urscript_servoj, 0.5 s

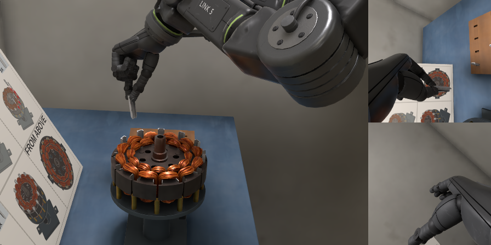R joints 4 0 -8 103 44 -14 50, 586 -84 390, 58 81 12, 81 -58 5, 81, tips 13 -10 103, 18 89 104, 3 90 105, -11 90 102, -24 88 86. L joints 38 30 -68 105 15 -74 20, 487 84 195, 15 38 -91, -77 63 14, 0, tips 13 -34 105, 14 -45 105, 6 -37 56, -8 -34 50, -18 -34 45. Torso joints 916. Base. Camera 363 899 572, 3 -89 -46, -100 -7 6
servoj([0.0764, 0.0022, -0.1313, 1.8025, 0.7717, -0.2410, 0.8792]) # right
rq_move(0) # right
set_thumb([0.013, -0.010, 0.103]) # right
set_index([0.018, 0.089, 0.104]) # right
set_middle([0.003, 0.090, 0.105]) # right
set_ring([-0.011, 0.090, 0.102]) # right
set_little([-0.024, 0.088, 0.086]) # right
servoj([0.6568, 0.5266, -1.1788, 1.8334, 0.2637, -1.2896, 0.3467]) # left
rq_move(255) # left
set_thumb([0.013, -0.034, 0.105]) # left
set_index([0.014, -0.045, 0.105]) # left
set_middle([0.006, -0.037, 0.056]) # left
set_ring([-0.008, -0.034, 0.050]) # left
set_little([-0.018, -0.034, 0.045]) # left
set_torso([0.916])
set_base([0.000, 0.000, 0.0000])

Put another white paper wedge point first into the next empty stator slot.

servoj([0.0740, -0.0026, -0.1277, 1.8075, 0.7710, -0.2458, 0.8754]) # right
servoj([1.3334, 0.7114, -1.9723, 1.9550, 0.4258, -1.4463, 1.4808]) # left
set_thumb([0.014, -0.040, 0.103]) # left
set_index([0.015, -0.039, 0.103]) # left
set_ring([-0.009, -0.035, 0.050]) # left
set_little([-0.018, -0.034, 0.046]) # left
